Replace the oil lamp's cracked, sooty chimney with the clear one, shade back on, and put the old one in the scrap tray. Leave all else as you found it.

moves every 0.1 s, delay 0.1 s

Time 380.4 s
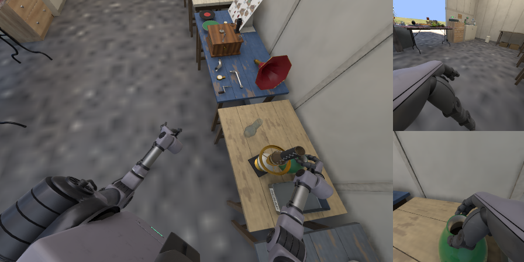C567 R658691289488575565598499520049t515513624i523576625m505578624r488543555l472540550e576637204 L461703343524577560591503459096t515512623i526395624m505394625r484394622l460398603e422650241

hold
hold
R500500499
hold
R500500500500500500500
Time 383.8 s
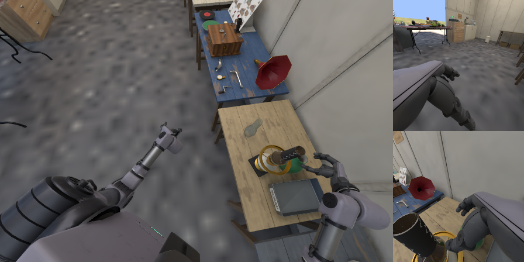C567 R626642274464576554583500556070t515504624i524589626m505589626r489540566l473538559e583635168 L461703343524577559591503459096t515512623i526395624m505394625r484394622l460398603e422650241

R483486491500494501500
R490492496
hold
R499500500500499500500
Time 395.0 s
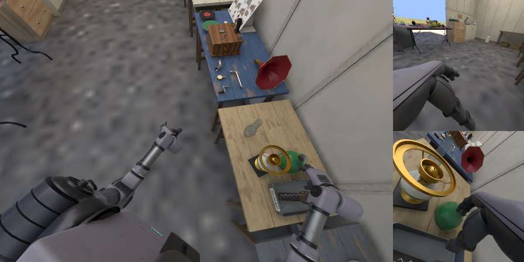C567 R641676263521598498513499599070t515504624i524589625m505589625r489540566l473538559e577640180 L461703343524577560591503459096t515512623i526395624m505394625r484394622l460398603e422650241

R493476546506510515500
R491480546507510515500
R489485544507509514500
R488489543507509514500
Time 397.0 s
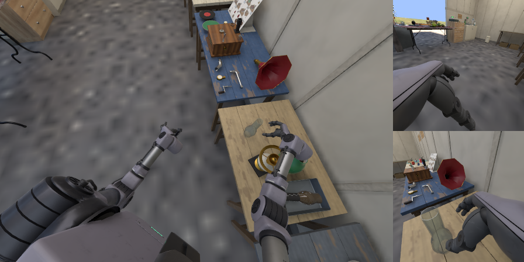C567 R608677329453579540564500577070t515504624i524589625m505589625r489540566l473538559e564630229 L461703343524577560591503459096t515512623i526395624m505394625r484394622l460398603e422650241

R486512511
R483515514t500503500i500498500m500498500
R482516515t500504500m500499500
R483515514t500510500i500495500m500496500r500500499l500500499
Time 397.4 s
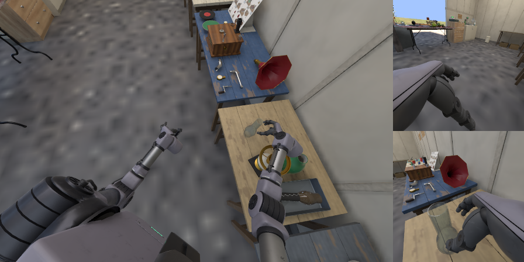C567 R601683335452579540564500577066t515507624i524588625m505588625r489540566l473538559e561628233 L461703343524577560591503459096t515512623i526395624m505394625r484394622l460398603e422650241

R486512511t500503500i500497500m500497500r500500501l500500501
R490509508t500502500m500499500l500500501
R495505504t500499500i500499500m500498500r500500501
Rm500498500
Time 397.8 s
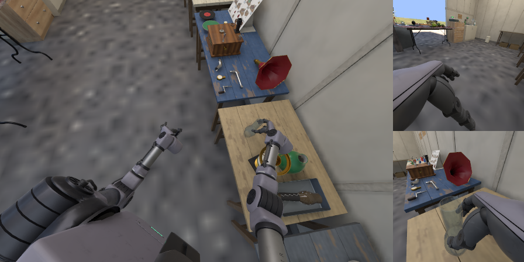C567 R597687338452579539564500577059t515511624i524585625m505586625r489540566l473538560e560625237 L461703343524577560591503459096t515512623i526395624m505394625r484394622l460398603e422650241

Rt500499500i500499500
Rt500502500i500498500m500499500
Rt500505500i500495500m500496500
Rt500509500i499492500m500492500
Rt500511500i499490500m500490500
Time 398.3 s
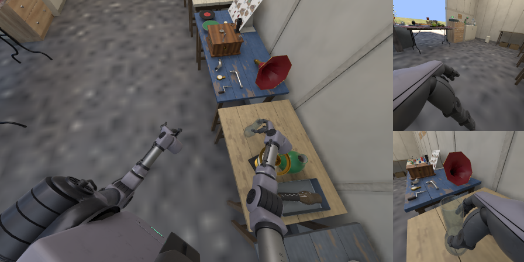C567 R597687338453579540564500577049t515515624i523579625m505580625r489540566l473538560e560625237 L461703343524577560591503459096t515512623i526395624m505394625r484394622l460398603e422650241

Rt500511500i499489500m500489500
Rt500505500i499493500m500490500
Rt501505499i500498499m500499499r500500499l500500499
Rt502515497i500495499m500497498r500500497l500500497
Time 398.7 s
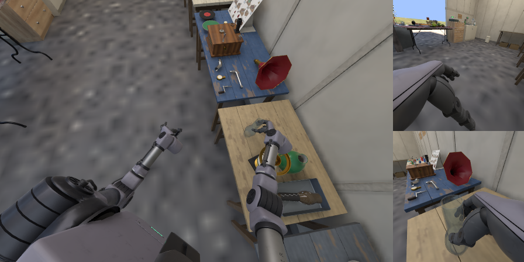C567 R597687338453579540564500577039t514518625i523573626m505572626r489540566l473538560e560625237 L461703343524577560591503459096t515512623i526395624m505394625r484394622l460398603e422650241

Rt502523494i499492498m500495497
Rt502520495m500493497r500500497l500500497
Rt502521495i499487497m500489497r500500497
Ri499486497r500500497l500500498
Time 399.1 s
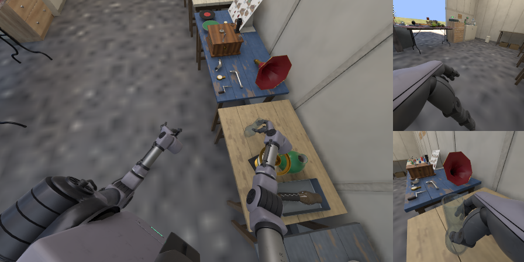C567 R597687338453579540564500577037t514522624i523574625m505573625r489540563l473538556e560625237 L461703343524577560591503459096t515512623i526395624m505394625r484394622l460398603e422650241

Rr500500497l500500498
R500498500r500500497l500500498
R501489500
R500477500500501500500t503521495r500501498l500501498
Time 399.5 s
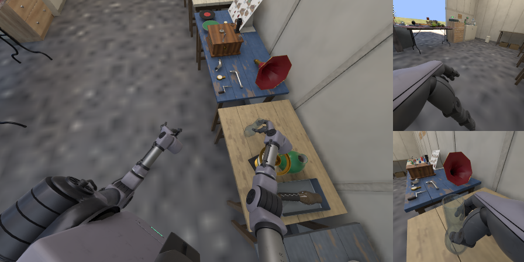C567 R597685338453579540564500577037t514521624i523574625m505573625r489540559l473538554e559626236 L461703343524577560591503459096t515512623i526395624m505394625r484394622l460398603e422650241

R500463499500502500500
R500452498500503500500
R501447496500504500500r500501499l500501499
R502443494500505501500
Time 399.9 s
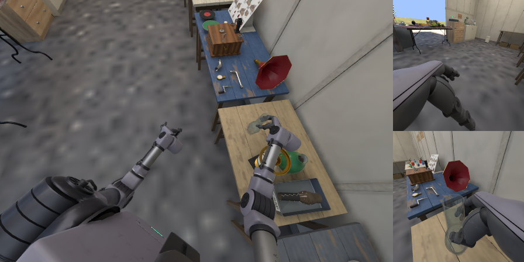C567 R597667337455579542568500574037t514521624i523574625m505572625r488541557l473539552e554631233 L461703343524577559591503459096t515512623i526395624m505394625r484394622l460398603e422650241

R502443493500505501500
R502444491500504500500r500501499l500501499
R503448483500505500500
R506455473500506500500
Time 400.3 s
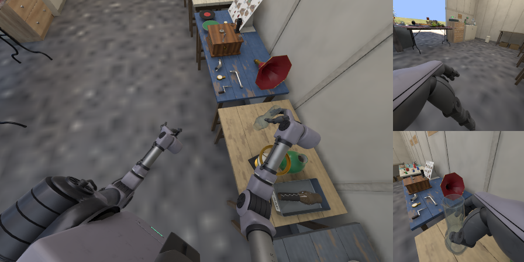C567 R598643332458579545573500568037t514521624i523574625m505572625r488543556l472540551e552631233 L461703343524577560591503459096t515512623i526395624m505394625r484394622l460398603e422650241

R510469460500506500500
R513483451500506500500
R514495446500505501500
R514500445500505501500
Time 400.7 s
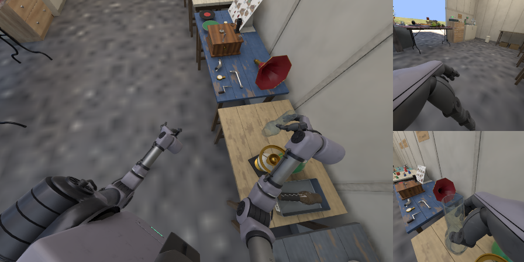C567 R603634313463579549580499560037t514521624i523574625m505572625r488543556l472540551e554638222 L461703343524577559591503459096t515512623i526395624m505394625r484394622l460398603e422650241

R514502444500505500500
R514503447500505500500
R513507453499505501500
R511512461499504501500
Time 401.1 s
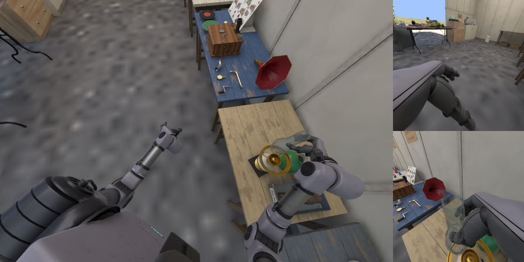C567 R610635290467579552584500553037t514521624i523574625m505572625r488543556l472540551e562645199 L461703343524577559591503459096t515512623i526395624m505394625r484394622l460398603e422650241

R506515476500502500500
R502516490
R500510499
R501504501
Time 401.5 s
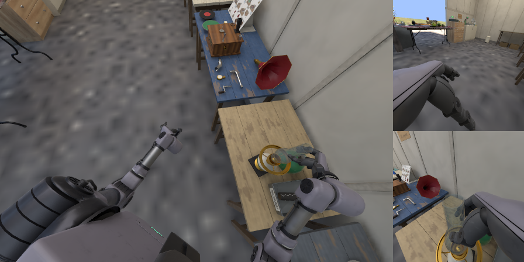C567 R611641284468579553585500552037t514521624i523574625m505572625r488543556l472540551e563646188 L461703343524577560591503459096t515512623i526395624m505394625r484394622l460398603e422650241

R501501500
hold
hold
hold
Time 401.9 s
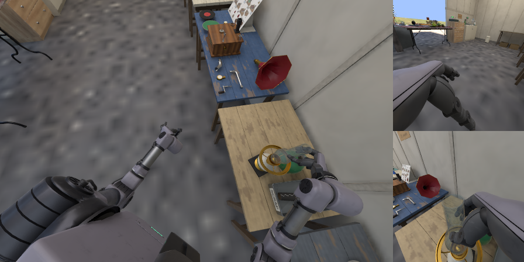C567 R611642284468579553585500552037t514521624i523574625m505572625r488543556l472540551e563646188 L461703343524577560591503459096t515512623i526395624m505394625r484394622l460398603e422650241

hold
R500500499
R500502498
R500504497
R500505498t504522495
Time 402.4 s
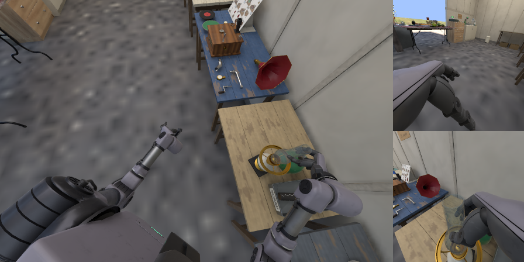C567 R611642283468579553585500552037t514521624i523574625m505572625r488543556l472540551e563646187 L461703343524577560591503459096t515512623i526395624m505394625r484394622l460398603e422650241

R500505499
R500505500
R500505500
R500505500
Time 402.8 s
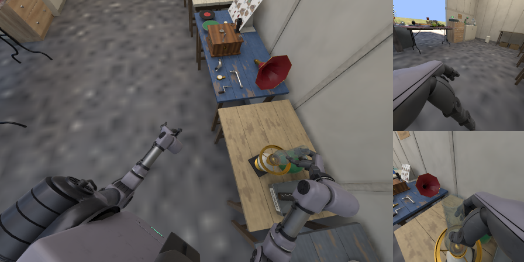C567 R611645283468579553585500552037t516521624i523574625m505572625r488543556l472540551e563646186 L461703343524577560591503459096t515512623i526395624m505394625r484394622l460398603e422650241

R500505500
R500505500
R500505500
R500505500
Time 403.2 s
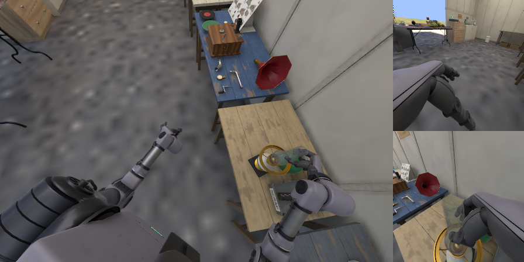C567 R611647283468579553585500552037t516521624i523574625m505572625r488543556l472540551e562647185 L461703343524577560591503459096t515512623i526395624m505394625r484394622l460398603e422650241

R500505500
R500505499
R500504499
hold
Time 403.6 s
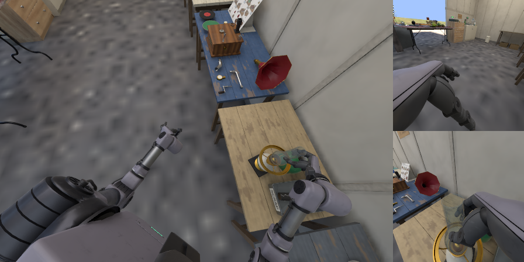C567 R611649283468579553585500552037t516521624i523574625m505572625r488543556l472540551e561647185 L461703343524577560591503459096t515512623i526395624m505394625r484394622l460398603e422650241

hold
R500502500t501511498i500494499m500495499
Rt499500500i500499500m500499500
Rt500499500i500501500m500501500
hold
Rt500501500i500501500m500502500
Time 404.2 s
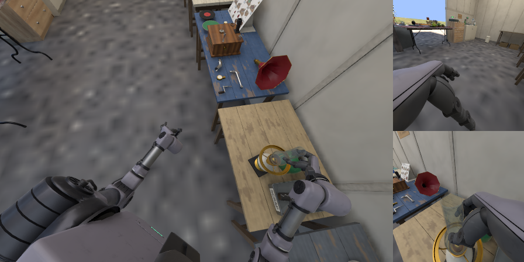C567 R611649283468579553585500552040t516518625i523575625m505573625r488543556l472540551e561647185 L461703343524577560591503459096t515512623i526395624m505394625r484394622l460398603e422650241

Rt499500500i500501500
Rt500496500i500505500m500505500
Rt499494500m500505500r500498505l500499504
Rt499496500r500497506
Rr500498507l500499504
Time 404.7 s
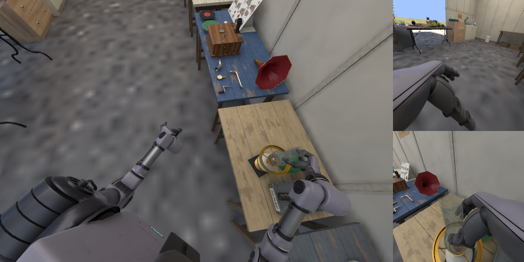C567 R611649283468579553585500552050t515514625i523579625m505578625r488541559l472540553e561647185 L461703343524577560591503459096t515512623i526395624m505394625r484394622l460398603e422650241

R503498496t500498500i500502500m500503500r500499505l500499504
R508496487500501500500t500495500i500505500m500506500r500500504l500499504
R517496479500502500500t500492500i501508500m500509500l500499503
R526499476500503500500t500490500i501510500m500510500l500499502
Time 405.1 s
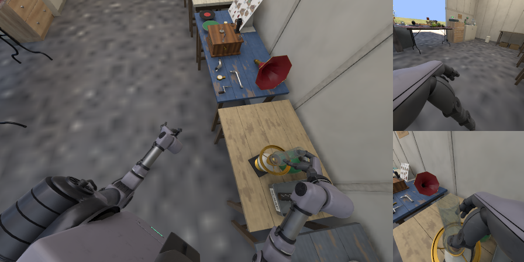C567 R613649281468579553586500551055t515512625i524582625m505582625r489540565l473538557e563646181 L461703343524577560591503459096t515512623i526395624m505394625r484394622l460398603e422650241

R535507483501505500500t500489500i501510500m500510500
R542518496501508501500t500492500i501508500m500508500
R545527506502509501500
R544532508502510500500
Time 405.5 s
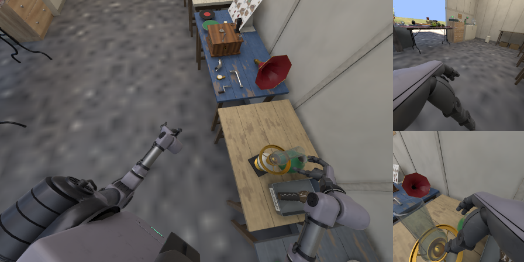C567 R627652274472578556589500545080t515499625i525594626m505594625r489540566l473538559e574641171 L461703343524577559591503459096t515512623i526395624m505394625r484394622l460398603e422650241

R542535503501510500500
R539537497501510500500
R538537493501510500500
R536537491501510500500
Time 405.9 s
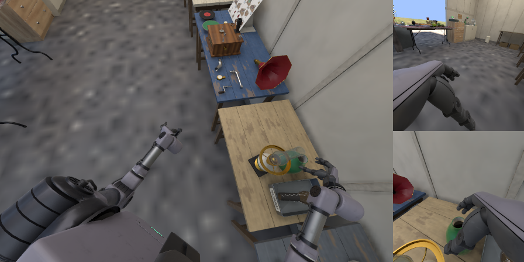C567 R648668275480576562595500530084t515498625i525596626m505596625r489540566l473538559e578640179 L461703343524577560591503459096t515512623i526395624m505394625r484394622l460398603e422650241

R530531492501509500500
R521523494500507499500
R512514497500504499500
R505507499
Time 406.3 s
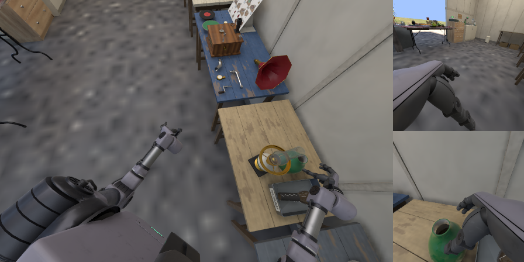C567 R660679272487575564598500520084t515498625i525596626m505596625r489540566l473538559e579639183 L461703343524577560591503459096t515512623i526395624m505394625r484394622l460398603e422650241

hold
hold
hold
R498504506
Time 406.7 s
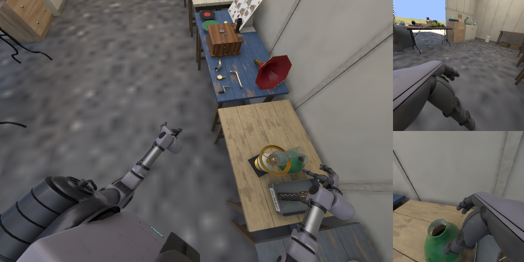C567 R661681272488575564598500519084t515498625i525596626m505596625r489540566l473538559e579639184 L461703343524577560591503459096t515512623i526395624m505394625r484394622l460398603e422650241

R498508512i500499500
R497513518t500504500i500498500m500497500
R496515521t500500499i500499500m500499500
R496516522t500500499
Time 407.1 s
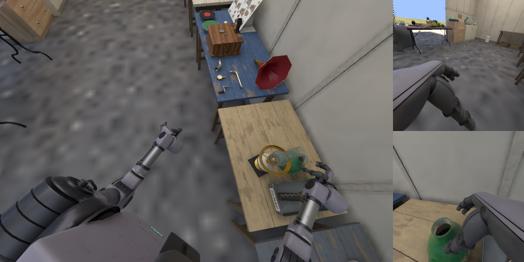C567 R660686279488575565598500519080t515500625i525595626m505595625r489540566l473538559e578639192 L461703343524577560591503459096t515512623i526395624m505394625r484394622l460398603e422650241

R496515522t500505501i500496500m500496500r500500499l500500499
R497512518t500503500i500499500m500499500r500500501l500500501
R497509513t500503500i500497500m500496500r500500501l500500501
R498504506t500505500i500498500r500500499l500501500
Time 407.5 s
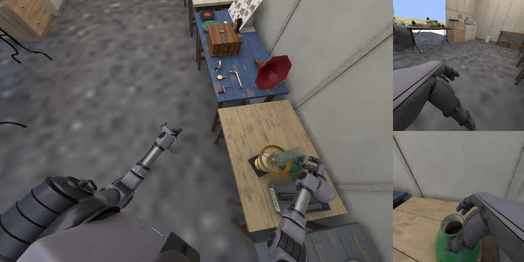C567 R658691287488575565598500519075t515503624i525593626m505592625r489540566l473537560e577637202 L461703343524577560591503459096t515512623i526395624m505394625r484394622l460398603e422650241

Rt500514500i499493500m500492499r500500497l500500498
Rt500499500i500499500m500499500r500500501l500499500
Rt500498500i500500499m500499500r500500501l500500501
Ri500498500m500498501l500500501
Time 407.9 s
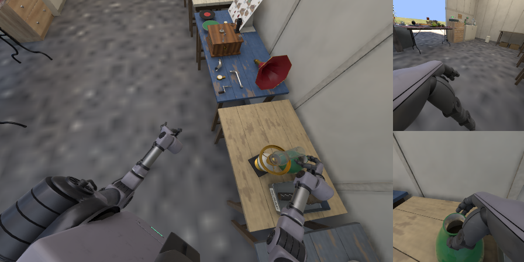C567 R658691287488575564598500519067t515506625i524589625m505588625r489540566l473537559e577637203 L461703343524577560591503459096t515512623i526395624m505394625r484394622l460398603e422650241

Rt500499500i499493500m500493500
Rt500499500i499491500m500490500
Ri499490500m500489500
Rt500499500i500495500m500495500
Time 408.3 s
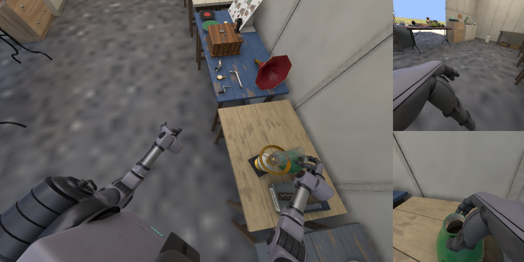C567 R658691287488575564598500519058t515506625i523580625m505579626r489540566l473538560e577637203 L461703343524577560591503459096t515512623i526395624m505394625r484394622l460398603e422650241

R500501500i500495500m500501500
Rt500504500i500499500m500498499l500500499
Rt501513499i500496499m500494498r500500498l500500498
Rt501520499i499492499m500490498r500500497l500500497
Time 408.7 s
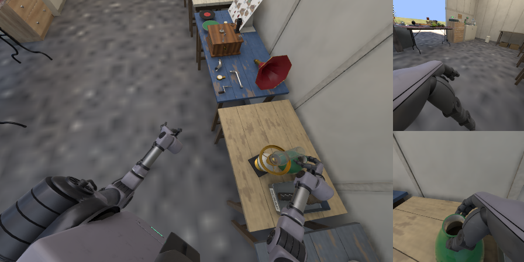C567 R658692287488575564598500519053t515508625i523577625m505576625r489540565l473538559e577637203 L461703343524577560591503459096t515512623i526395624m505394625r484394622l460398603e422650241

Rt501520498i499491499m500491498r500500497
Rt501522497i499488498m500487497r500500497l500500498
Rt501523497i499488498r500500497l500500498
Rr500500497l500500498
Rr500501497l500500498
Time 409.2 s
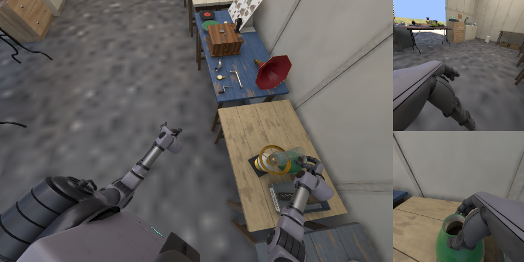C567 R658692287488575564598500519051t515509624i523575625m505575625r489540561l473538555e577637203 L461703343524577560591503459096t515512623i526395624m505394625r484394622l460398603e422650241

R500498500
R500490500r500501498l500501498
R500479500
R501465500t503523497r500501498l500501498
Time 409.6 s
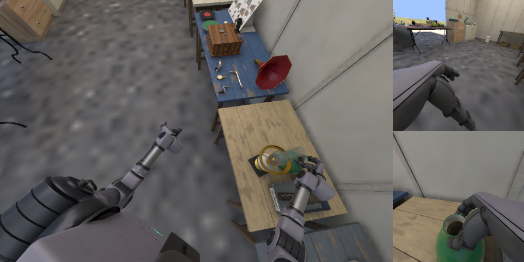C567 R658688287488576564598500519051t514509624i523575625m505575625r488541557l473538553e576638201 L461703343524577560591503459096t515512623i526395624m505394625r484394622l460398603e422650241

R502454500
R502447500500499500500
R501446500r500501499l500501499
R500446500500498500500
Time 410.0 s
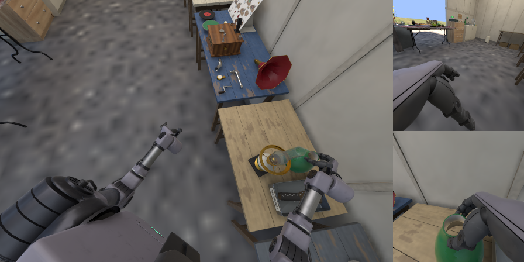C567 R658667287488576564598500519051t514509624i523575625m505575625r488542556l472539551e579637196 L461703343524577560591503459096t515512623i526395624m505394625r484394622l460398603e422650241

R500446501
R501445501501498500500
R501447501501498501500
R501447500500498500500
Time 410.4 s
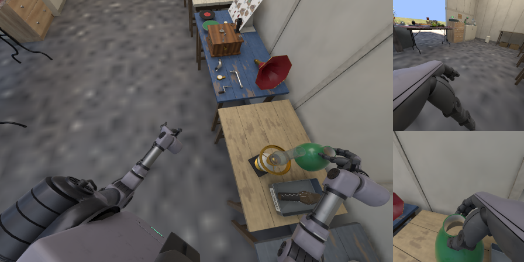C567 R658646287486575564598500521051t514509624i523575625m505575625r488543555l472540551e583635195 L461703343524577560591503459096t515512623i526395624m505394625r484394622l460398603e422650241

R501447500500498500500
R501446501500498500500
R500445500500498500500
R497448500
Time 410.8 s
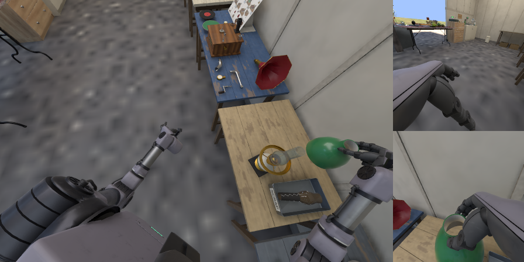C567 R658621287485576564597499524051t514509624i523575625m505575625r488543555l472540551e592627198 L461703343524577560591503459096t515512623i526395624m505394625r484394622l460398603e422650241

R491448500500498501500
R480454499500498501500
R469460498500497500500
R458474497
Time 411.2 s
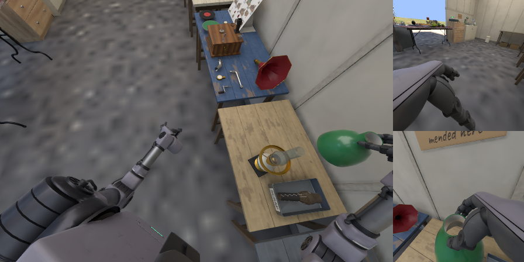C567 R650601286483576563596500527051t514509624i523575625m505575625r488543555l472540551e595622203 L461703343524577560591503459096t515512623i526395624m505394625r484394622l460398603e422650241

R452485497500498500500
R448493497500498501500
R448498497500497501500
R448502497
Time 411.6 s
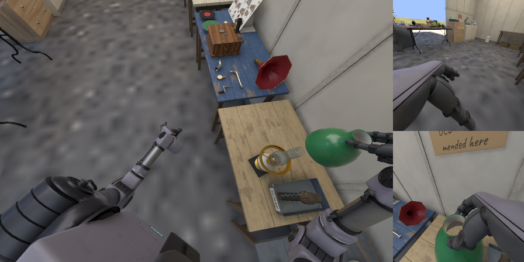C567 R628596285481575563596500529051t514509624i523575625m505575625r488543555l472540551e586628208 L461703343524577560591503459096t515512623i526395624m505394625r484394622l460398603e422650241

R452507498500498500500t504523497l500501500
R463517499
R476525499
R488526499
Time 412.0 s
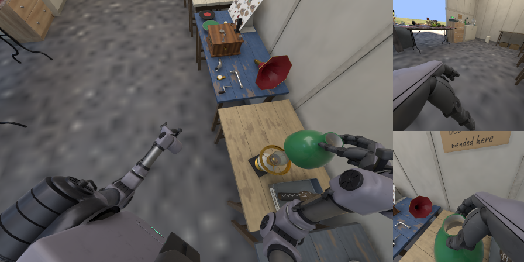C567 R613601284480575563595499531051t516509624i523575625m505575625r488543555l472540551e572635214 L461703343524577560591503459096t515512623i526395624m505394625r484394622l460398603e422650241

R496519500500499501500
R499511500
Rt501523497
hold
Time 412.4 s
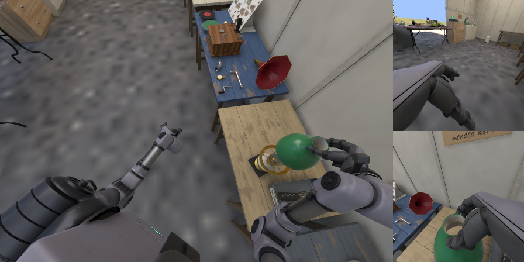C567 R610608283479575563595500531051t516509624i523575625m505575625r488543555l472541551e565640211 L461703343524577560591503459096t515512623i526395624m505394625r484394622l460398603e422650241

hold
R501508500500500499500
R501519500
R501528499500500499500
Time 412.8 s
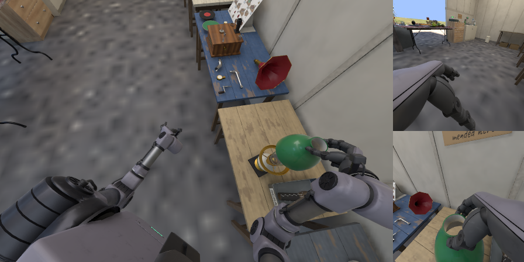C567 R611611283480575562595499531051t515509624i523575625m505575625r488543555l472541551e565640210 L461703343524577560591503459096t515512623i526395624m505394625r484394622l460398603e422650241

R502532499
R502531499500501499500
R501528500
R500529500
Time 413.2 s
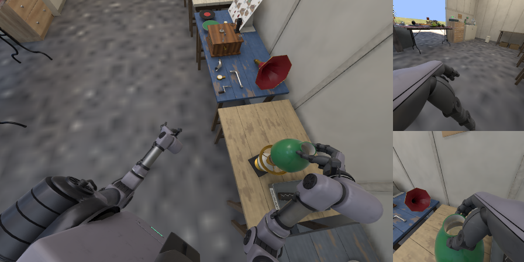C567 R611626283481576563595498531051t515509624i523575625m505575625r488543555l472541551e557646200 L461703343524577560591503459096t515512623i526395624m505394625r484394622l460398603e422650241

R500531500
R500533500
R500533500
R500528500
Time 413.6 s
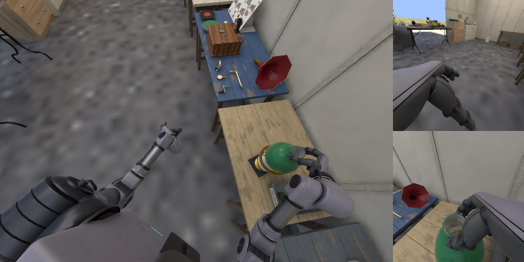C567 R611638283481576562595498531051t515509624i523575625m505575625r488543555l472541551e553648194 L461703343524577560591503459096t515512623i526395624m505394625r484394622l460398603e422650241

R500519500
R500509500
R500502500
hold
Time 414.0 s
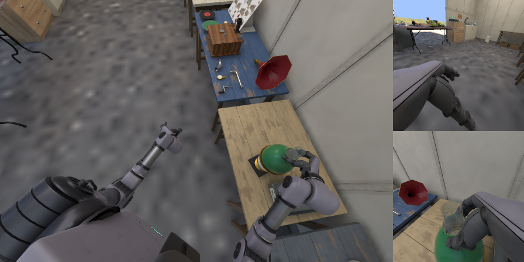C567 R611645283481576563595498531051t515509624i523575625m505575625r488543555l472541551e550649191 L461703343524577560591503459096t515512623i526395624m505394625r484394622l460398603e422650241

hold
hold
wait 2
R500500500
R500502500
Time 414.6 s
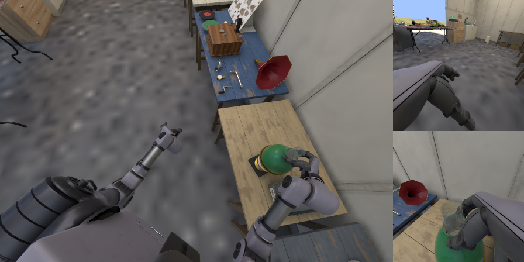C567 R611646283481576563595498531051t515509624i523575625m505575625r488543555l472541551e550649190 L461703343524577560591503459096t515512623i526395624m505394625r484394622l460398603e422650241

R500504500
R500504500
R500504500
R500504500
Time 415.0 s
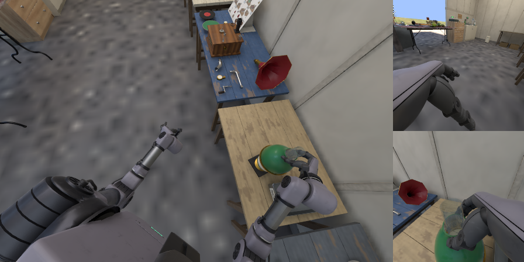C567 R611647283481576563595498531051t515509624i523575625m505575625r488543555l472541551e549650190 L461703343524577560591503459096t515512623i526395624m505394625r484394622l460398603e422650241

R500504500
R501503500
R501502500
hold
